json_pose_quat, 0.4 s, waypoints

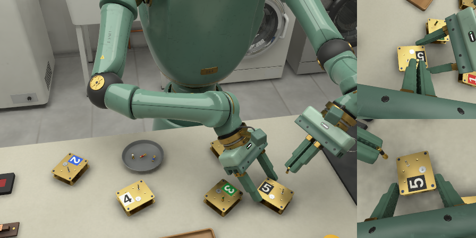R 651 -37 824, 55 40 -74, 59 -81 0, 63. L 661 15 890, 17 -67 -73, -95 -30 6, 3. Camera 1077 -355 1478, -71 19 -67, 26 97 0
{"right": {"position": [0.651, -0.037, 0.824], "rotation": [0.112, -0.887, -0.286, -0.345], "gripper": 0.063}, "left": {"position": [0.661, 0.015, 0.890], "rotation": [0.239, 0.756, -0.540, 0.280], "gripper": 0.003}}

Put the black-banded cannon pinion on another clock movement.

{"right": {"position": [0.651, -0.038, 0.824], "gripper": 0.056}, "left": {"position": [0.676, 0.005, 0.875], "rotation": [0.221, 0.738, -0.567, 0.292], "gripper": 0.000}}
